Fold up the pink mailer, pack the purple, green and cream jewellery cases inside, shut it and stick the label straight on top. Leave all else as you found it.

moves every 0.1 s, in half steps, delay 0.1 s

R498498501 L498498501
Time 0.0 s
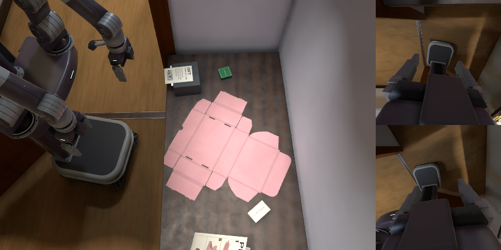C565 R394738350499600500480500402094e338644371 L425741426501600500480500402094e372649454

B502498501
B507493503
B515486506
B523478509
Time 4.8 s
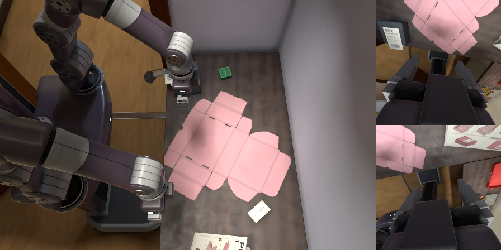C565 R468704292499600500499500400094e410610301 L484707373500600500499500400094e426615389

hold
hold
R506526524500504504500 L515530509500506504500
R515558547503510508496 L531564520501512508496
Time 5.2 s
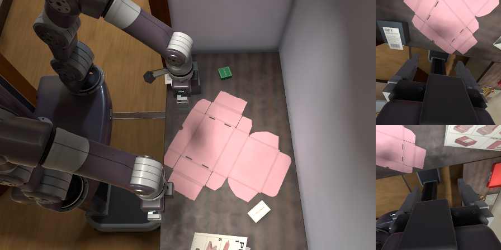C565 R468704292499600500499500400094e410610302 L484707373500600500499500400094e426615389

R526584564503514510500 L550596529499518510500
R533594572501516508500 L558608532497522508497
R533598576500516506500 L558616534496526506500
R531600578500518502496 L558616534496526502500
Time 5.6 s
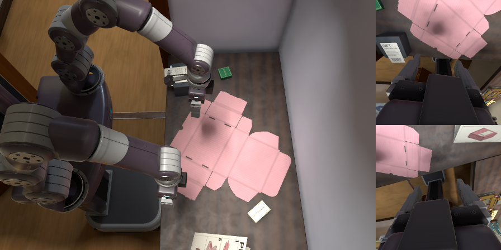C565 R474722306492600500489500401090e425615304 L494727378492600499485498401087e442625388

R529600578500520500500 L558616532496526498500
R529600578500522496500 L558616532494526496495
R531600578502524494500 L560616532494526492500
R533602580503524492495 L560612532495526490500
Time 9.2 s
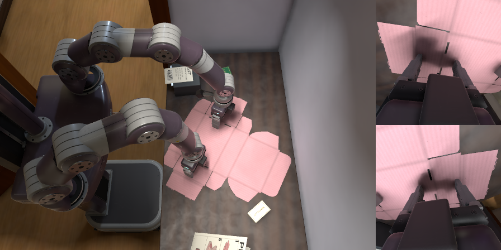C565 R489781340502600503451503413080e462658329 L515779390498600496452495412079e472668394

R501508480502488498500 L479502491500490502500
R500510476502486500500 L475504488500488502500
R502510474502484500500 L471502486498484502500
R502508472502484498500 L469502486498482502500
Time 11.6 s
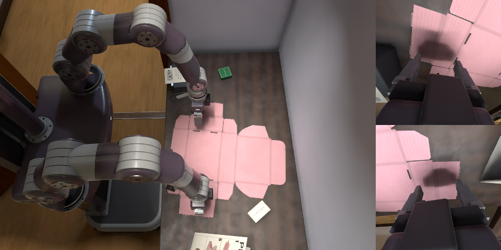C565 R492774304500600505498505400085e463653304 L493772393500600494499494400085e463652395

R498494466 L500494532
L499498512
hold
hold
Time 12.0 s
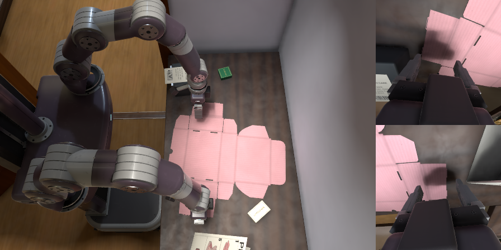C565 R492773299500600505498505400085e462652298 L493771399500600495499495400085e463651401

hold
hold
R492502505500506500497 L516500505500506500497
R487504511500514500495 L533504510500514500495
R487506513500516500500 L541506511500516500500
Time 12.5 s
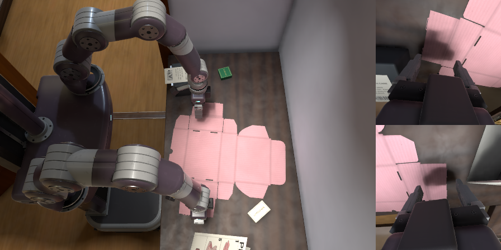C565 R491773299500600505497505400082e462652299 L494772399500600495497495400082e463652401

R489506511500514500500 L537506510500514498500
R490514507500510500500 L520512505500508498500
R494520504 L506520500
R498524502 L500524496
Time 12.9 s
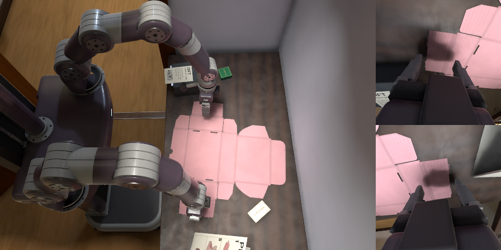C565 R489775301500600504487504401080e462653300 L501774401499600495487495401080e466656402

R500522502 L498522496
R498518502 L498516498
R498512502 L498512498
R498508502 L498510498
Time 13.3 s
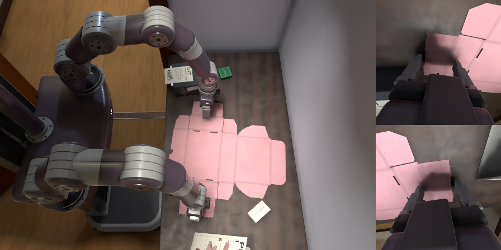C565 R489780302500600504486504401080e464657301 L502778401499600495487495401080e468660401

R498508502 L498508498
R498508500 L498506500
R498510500 L498506500
hold
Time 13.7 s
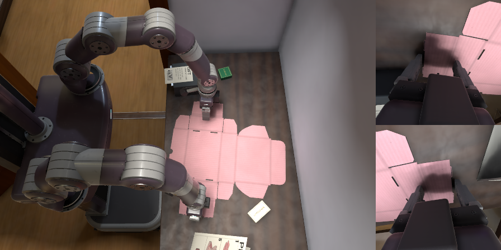C565 R489781302501600503486504401080e465658301 L502780401500600495487495401079e468662401

hold
R498506504 L498502498
R499502508 L498498494
R499502512 L497498488
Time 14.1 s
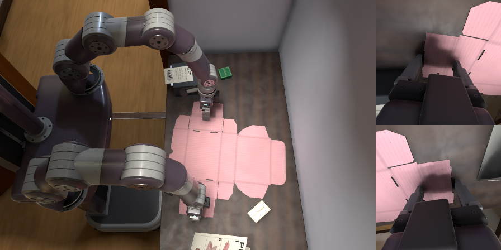C565 R489781302500600503486503401080e465658301 L502780400500600496487496401080e468662401

R501502516 L495500486
R501502518 L495500488
R501502514 L495498490
R501502512
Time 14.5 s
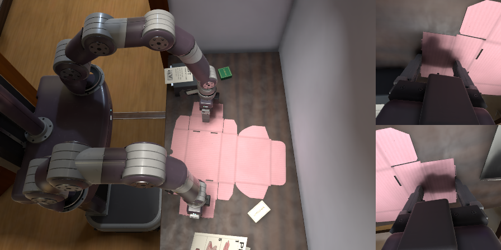C565 R490781303500600503487503401082e465658303 L501780399500600496487496401081e468662400

R501502512
L495500490
hold
hold
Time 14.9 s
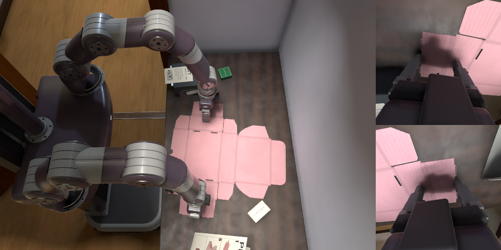C565 R490781304500600503487503401082e465658303 L501780399500600496487497401082e468661399

R501498510 L497496490
R501494510 L497490492
R501488508 L495488492
R501484508 L494486492
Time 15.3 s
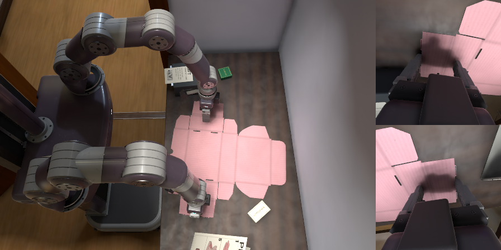C565 R490781304500600503487503401082e465658303 L502779399500600497487497401082e468661399

R499482508 L495484492
R499478508506500498500 L495480492
R501472512508500497500 L495474488492500503500
R501468516512500499500 L495468482488500503500
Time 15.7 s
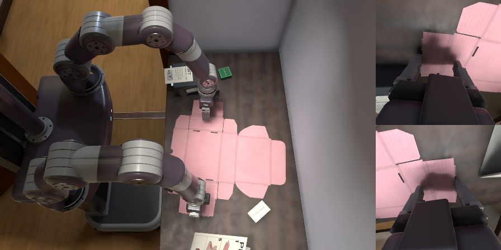C565 R490777304501600504487504401081e464655303 L501776398500600496487496401081e467658399

R501466520514500499500 L495466480484500503500
R501468522516500497500 L495468478484500503500
R504472526516500497500 L494472476484500503500
R501478522514500499500 L495478478486500501500
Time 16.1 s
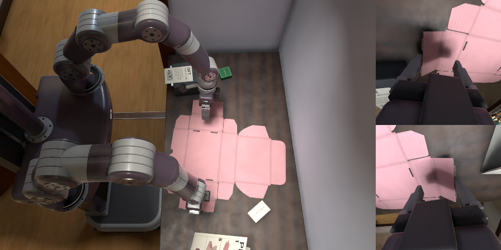C565 R490770307502599512487512402081e460650302 L501769395498599488487488402080e465654400

R498490494506500500500 L498492506494500500500
R496504466498500500500 L502506534502500500500
R494532462492500501500 L502532538508500499500
R496552472490500501500 L502552526510500499500
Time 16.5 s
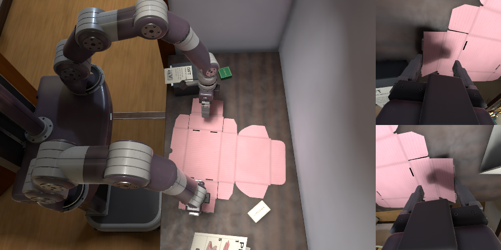C565 R490770305502599513487514402080e459649300 L501768398498599486487486402080e464653402

R497556488490500501500 L501554512510500499500
R498542500492502501500 L500542500510500497500
R499520510494500500500 L495522490
R499500516498500500500 L493502482
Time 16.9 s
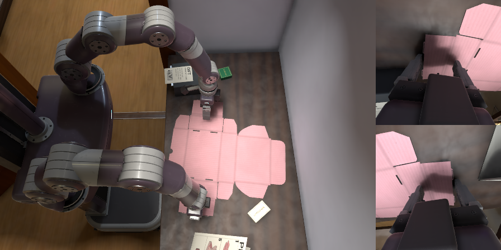C565 R490780303501600507487507401080e464656300 L502779400499600493487493401080e467660402

R499480518506500498500 L495478482492500501500
R497468518516500497500 L495466482484500501500
R499462522520500497500 L494462476480500503500
R502462528522500499500 L494464472480500503500
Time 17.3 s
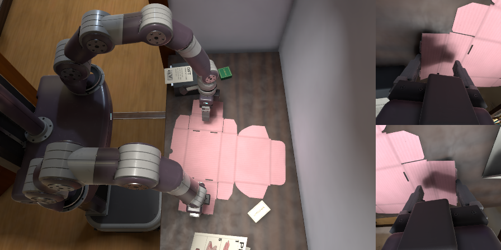C565 R490776306502599513487513402081e462654301 L501774396499599487487487402081e466658401

R502472532522500499500 L494474470478500503500
R504482534522500497500 L494482468478500503500
R504484538520500497500 L494484462480500503500
R505484544518500497500 L493482456484500501500
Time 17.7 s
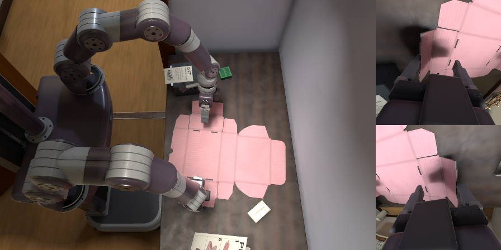C565 R491771312504596526487526404080e458652299 L500769391496596474488473404080e465655403

R503492550512500499500 L491492450488500501500
R503502544 L491502454
R498506506484500503500 L496508494516500499500
R494508464464500504500 L502508538536500496500
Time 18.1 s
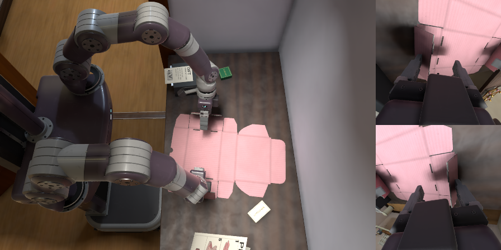C565 R492770320504595531487531406080e458652302 L499768382496595469488469406080e464655400

R493512446464500502500 L506512556536500494500
R493518446474500502500 L507518554526500496500
R493522448482500501500 L505522552518500499500
R497518452488500501504 L509518546512500497504
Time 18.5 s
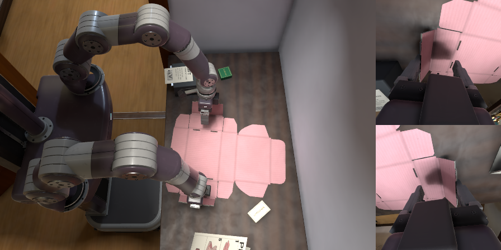C565 R490773310501600509487509401080e461651305 L500772392498600490487490401080e465654397

R516498463492500501500 L524498531508500497500
R537476476 L543476513
R568464492 L568464492
R588466504 L584466473
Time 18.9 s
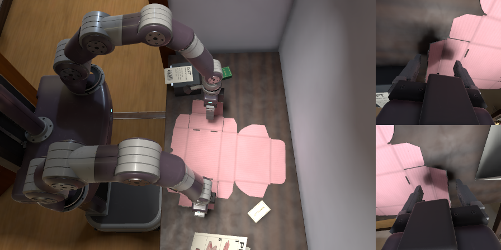C565 R495772304501600505487505401084e463652302 L507770397499600495487495401084e467656399

R592484528 L581484449
R577506547500500500503 L562506432500500500503
R546520557 L530520432
R518522555 L504524444
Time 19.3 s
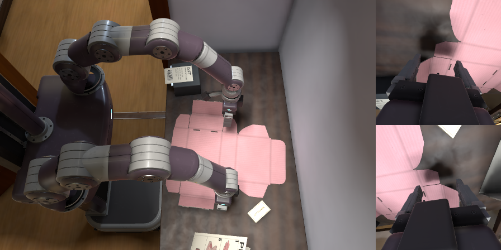C565 R513770310500600505487504401087e468657305 L522769386498600495487495401087e471663393

R502514534 L494514466
R497506512 L493504488
hold
hold
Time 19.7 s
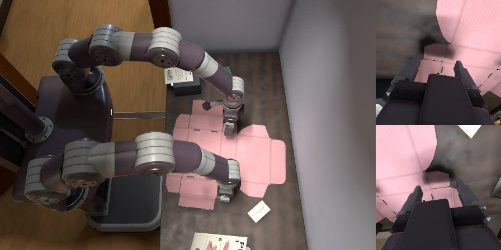C565 R514773316500600505487505401087e469661310 L522771380499600495487495401087e472667389

R498498500
hold
hold
R496516502500500500495 L498514506500502500495
R496532502500502500493 L501532512500502500493
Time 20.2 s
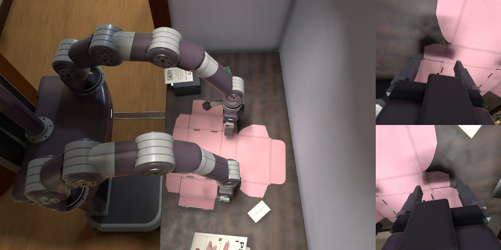C565 R514773316501600505487505401087e469661310 L522771380499600495487495401087e472667389

R496536502 L501536510
R498526502 L502526504
R498518504 L498516496
R498510506 L495512492
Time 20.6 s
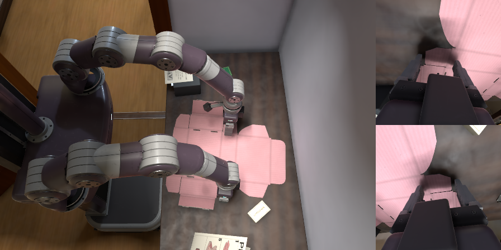C565 R514780316500600505486505401080e471667310 L523778382499600495486495401080e473672390

R499506510 L495506488
R499502514 L495502486
R501502514 L497498488
R501500512 L497498490
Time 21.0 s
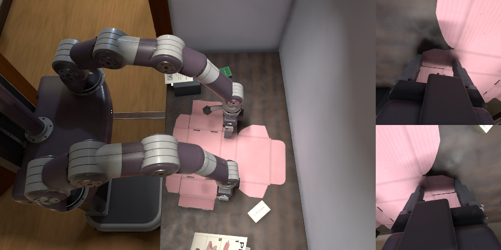C565 R514781318500600504486504401081e471668312 L522780380499600495486495401080e473674388

R501500512 L497498490
hold
hold
R501496510 L495494490
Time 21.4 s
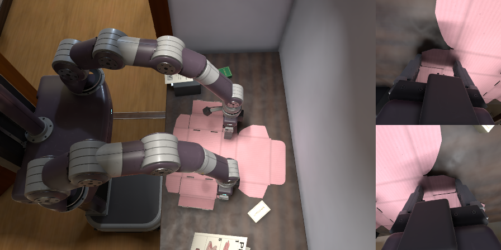C565 R514781318500600503486503401082e471668312 L522780380499600496486496401082e473674388

R501492510 L495490492
R501486510 L495488492
R499482508 L497486492
R499480508 L497482492
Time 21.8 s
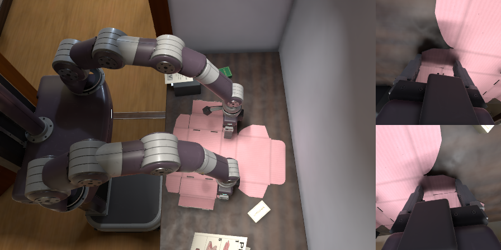C565 R514780318500600503486503401082e471668312 L522779380499600497486497401081e473672388

R501480508504500498500 L495480492
R501474512508500497500 L495476488492500501500
R501470514512500497500 L495470486488500501500
R501468518514500497500 L495468482486500501500
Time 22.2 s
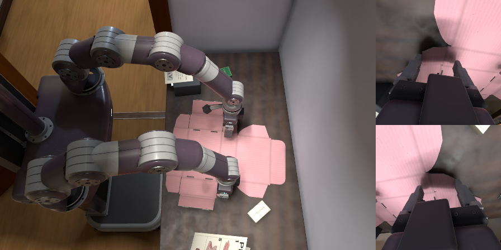C565 R514776319501600505486505401081e470664312 L522775379499600495486495401081e472669388

R501472516514500497500 L495472484486500501500
R498494496508500499500 L498496506492500503500
R494520472498500502500 L502522528500500502500
R496542474492500503500 L504542526506500500500
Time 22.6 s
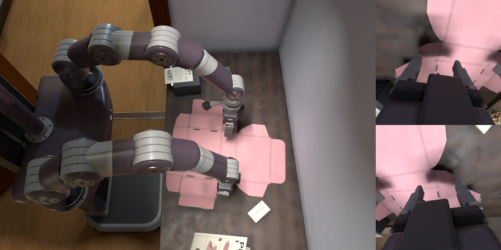C565 R515772320502599512486512402080e469661310 L522770378499599488486488402080e472666390

R499546490492500501500 L501546508508500497500
R499530508 L495530492506500498500
R499504516 L495504484
R499480518506500498500 L493480480494500500500
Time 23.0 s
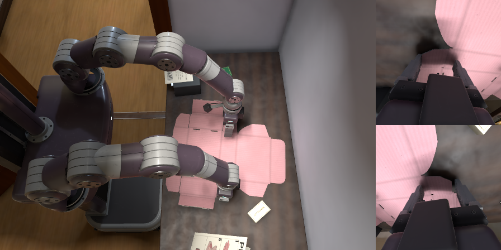C565 R515780318500600507486507401080e471667310 L523779380499600493486492401080e473673390

R499464520514500497500 L493464480484500501500
R502458526520500497500 L492460474478500503500
R502464530522500497500 L492466470478500503500
R502476532524500496500 L494476468478500503500
